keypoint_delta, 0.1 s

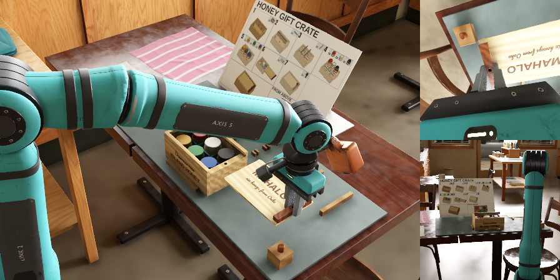R 191 835 796, 1 100 0, -60 0 80, 15. Camera 934, 0 63 78, 100 -1 0

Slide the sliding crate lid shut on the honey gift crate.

R469499511489499512507499488
